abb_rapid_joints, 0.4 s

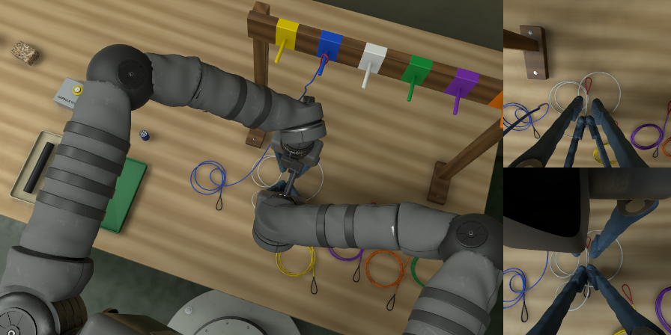R joints 90 8 -122 113 -160 80 -93, 468 44 37, 50 12 -86, 24 -97 0, 0. L joints 101 13 -128 90 -93 66 51, 516 50 54, -3 0 -100, 0 -100 0, 17. Camera 178 -36 1142, 26 15 -95, 44 -90 -2
T_ROB_R: MoveAbsJ [90.1,8.4,-122.0,113.4,-160.2,80.0,-93.3], vmax, fine, tool0;
T_ROB_R: g_MoveTo 0.0;
T_ROB_L: MoveAbsJ [101.0,13.0,-127.7,90.5,-93.1,65.8,50.7], vmax, fine, tool0;
T_ROB_L: g_MoveTo 17.0;

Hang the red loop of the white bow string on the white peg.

T_ROB_L: MoveAbsJ [99.8,13.0,-128.1,90.6,-94.1,64.7,54.9], vmax, fine, tool0;
